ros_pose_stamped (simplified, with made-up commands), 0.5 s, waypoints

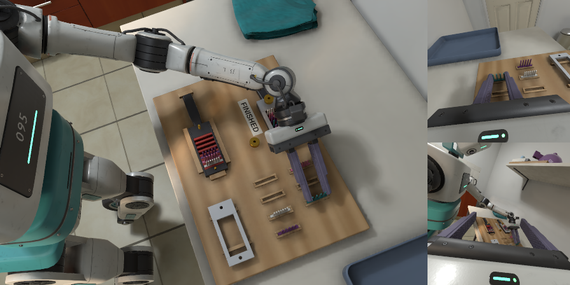R 290 -302 332, 26 96 -7, 93 -24 27, 128. L 658 -65 55, 23 -81 -54, -96 -28 0, 33. Camera 486 -292 849, -6 43 -90, 99 -7 -10
right_pose: {position: {x: 0.2901, y: -0.3020, z: 0.3317}, orientation: {x: -0.517, y: -0.518, z: -0.593, w: 0.336}}
right_gripper: {position: 0.1280}
left_pose: {position: {x: 0.6579, y: -0.0653, z: 0.0553}, orientation: {x: 0.701, y: -0.529, z: 0.383, w: 0.287}}
left_gripper: {position: 0.0335}

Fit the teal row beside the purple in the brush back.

right_pose: {position: {x: 0.2904, y: -0.3019, z: 0.3317}, orientation: {x: -0.517, y: -0.517, z: -0.594, w: 0.336}}
left_pose: {position: {x: 0.6421, y: -0.0528, z: 0.1074}, orientation: {x: 0.702, y: -0.529, z: 0.382, w: 0.286}}
left_gripper: {position: 0.0295}
